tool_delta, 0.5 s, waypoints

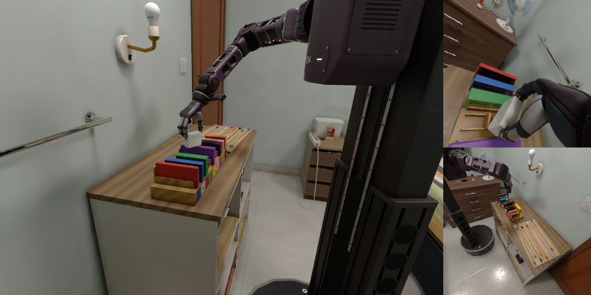R -103 245 817, 0 100 0, -70 0 -71, 56, tips 13 1 105, 20 70 105, 5 70 105, -9 35 47, -18 35 42. Base. Camera 1214, 1 34 94, 100 -3 0

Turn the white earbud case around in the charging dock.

R515492500499500443485t501530497i499487499m500487497r500500500l500500500 B500500500
